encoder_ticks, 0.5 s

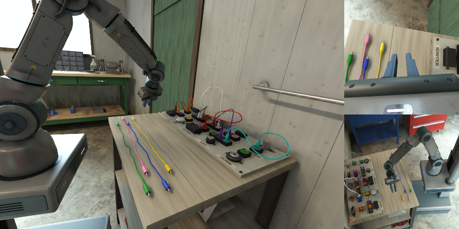R joints -12 20 9 112 46 53 53, 455 286 105, -13 60 -79, 90 41 17, 18. Torso joints 387. Base. Camera 386 -521 318, 24 92 -31, 97 -23 7
1912,2272,2153,3320,2566,2646,2648,18,387,0,0,2048

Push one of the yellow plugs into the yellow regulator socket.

1995,2292,2220,3474,2785,2619,2555,18,387,0,0,2048
